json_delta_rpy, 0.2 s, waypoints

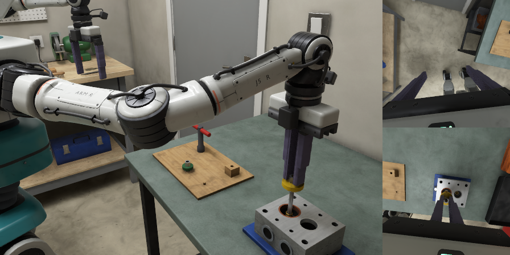R 337 -715 166, 0 0 -100, -36 -93 0, 16. L 430 101 254, 0 0 -100, 0 -100 0, 128. Camera -224 -902 535, 70 58 -41, 62 -78 -3

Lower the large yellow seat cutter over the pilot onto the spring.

{"right": {"position": {"x": -1.0, "y": 0.4, "z": -29.4}, "rotation": {"roll": 0.0, "pitch": 0.1, "yaw": 0.0}, "grip": 0.00}, "left": {"position": {"x": -0.1, "y": -0.1, "z": 0.0}}}
